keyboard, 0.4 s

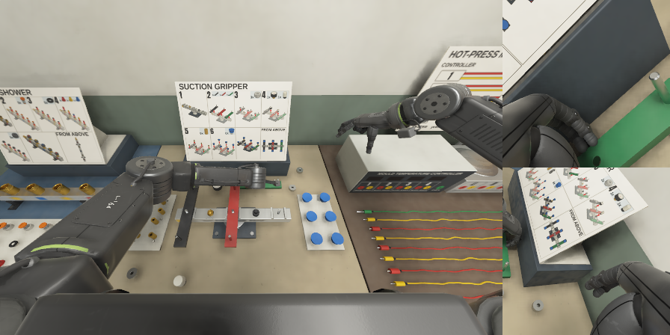R 322 367 387, 0 100 0, -64 0 77, 81, tips 13 -11 103, 20 89 104, 5 90 105, -9 34 56, -18 33 50. L 25 628 405, 0 100 -1, 1 -1 -100, 22, tips 12 -20 104, 19 -54 104, 5 -56 104, -8 -34 50, -18 -33 45. Base. Head 0 52. Camera 649, 0 79 61, 100 0 0

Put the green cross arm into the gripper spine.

L> d19 r61 s22 e3 x16 thumb 0 -2 -2 index 0 1 0 middle 1 1 0 ring 0 -1 -2 little 0 -1 -1
